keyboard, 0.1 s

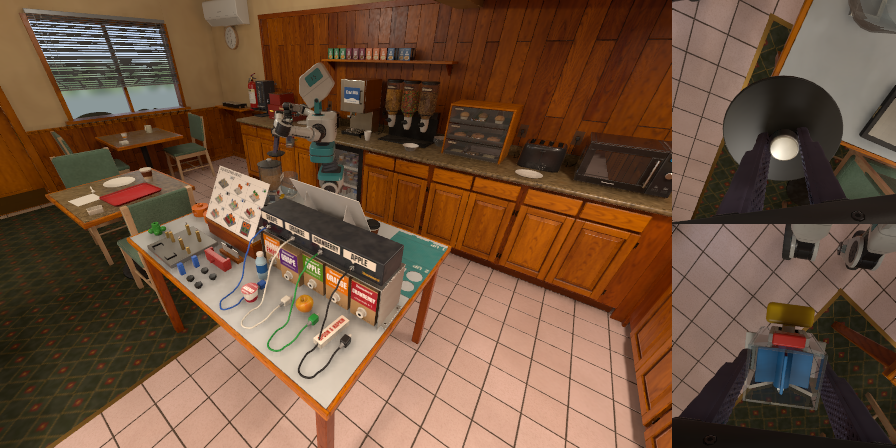R -395 623 2454, 0 100 0, -8 0 -100, 71. L -449 622 2087, -21 98 2, -8 0 -100, 31. Base. Camera 900, 0 52 86, 100 -1 0

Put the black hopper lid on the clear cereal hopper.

R> x10 L> x10 B 2 0 1.5
